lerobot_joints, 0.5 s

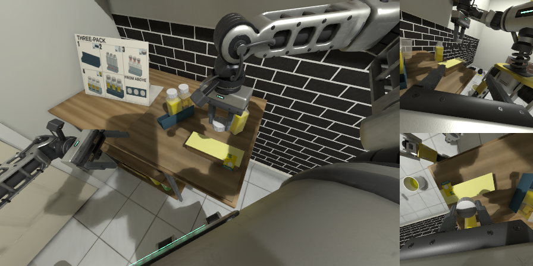R joints 106 57 -102 131 -82 86 -51, 328 -191 207, 0 0 -100, 83 56 0, 41. L joints 47 40 -63 71 -29 89 -103, 398 105 155, -42 -91 0, -91 42 1, 94. Torso joints 413. Base. Head -24 52. Camera 109 -30 499, 56 -25 -79, -41 -91 0
{"right_j1.pos": 106.4, "right_j2.pos": 56.6, "right_j3.pos": -101.5, "right_j4.pos": 130.6, "right_j5.pos": -81.8, "right_j6.pos": 85.9, "right_j7.pos": -51.5, "right_grip.pos": 38, "left_j1.pos": 46.5, "left_j2.pos": 40.5, "left_j3.pos": -62.7, "left_j4.pos": 71.5, "left_j5.pos": -28.6, "left_j6.pos": 88.6, "left_j7.pos": -102.8, "left_grip.pos": 86, "t1.pos": 412.9, "forward.pos": 0.0, "left.pos": 0.0, "turn_left.pos": 0.0, "pan.pos": -24.0, "tilt.pos": 52.1}

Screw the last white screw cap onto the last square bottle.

{"right_j1.pos": 107.0, "right_j2.pos": 67.9, "right_j3.pos": -101.8, "right_j4.pos": 116.1, "right_j5.pos": -82.4, "right_j6.pos": 91.1, "right_j7.pos": -77.8, "right_grip.pos": 29, "left_j1.pos": 46.6, "left_j2.pos": 40.5, "left_j3.pos": -62.7, "left_j4.pos": 71.5, "left_j5.pos": -28.6, "left_j6.pos": 88.6, "left_j7.pos": -102.8, "left_grip.pos": 86, "t1.pos": 412.7, "forward.pos": 0.0, "left.pos": 0.0, "turn_left.pos": 0.0, "pan.pos": -23.9, "tilt.pos": 52.1}
